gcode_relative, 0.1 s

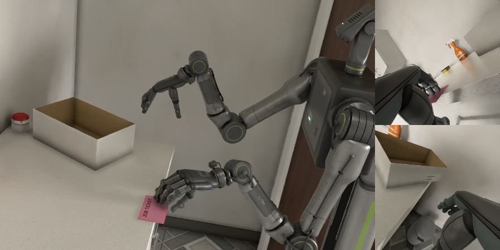R 703 -90 92, 0 0 -100, 100 0 0, 114, tips 18 -13 147, 25 124 148, 5 125 149, -15 125 145, -33 123 122. L 607 372 -5, 56 33 -76, -66 -38 -65, 60, tips 17 -17 148, 25 -95 149, 5 -95 149, -15 -95 145, -33 -97 130. Camera 545 1534 783, 3 -91 -41, -99 -9 14

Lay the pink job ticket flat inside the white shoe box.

T2 G91 G1 X1.3 Y-0.3 Z1.7 A-0.5 B1.0 C3.5 S54.4
T2 M100 (thumb) 0.0 -3.0 0.0
T2 M100 (index) 0.0 1.0 0.0
T2 M100 (ring) 0.0 2.0 0.0
T2 M100 (little) 0.0 3.0 0.0
